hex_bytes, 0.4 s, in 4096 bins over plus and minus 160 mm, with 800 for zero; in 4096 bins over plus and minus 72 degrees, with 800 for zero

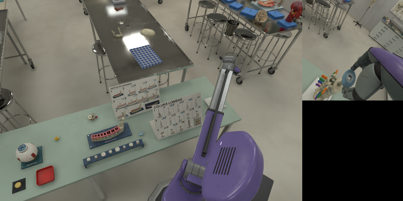R 645 1013 1137, -4 100 8, 91 0 43, 21, tips 14 16 122, 15 72 123, 7 32 73, -8 29 66, -17 31 58. Base. Camera 1390, 2 76 65, 100 -3 0

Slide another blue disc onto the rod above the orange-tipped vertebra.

7F580D826800800800EF5800800800800800800800800800800800800800800800800800800
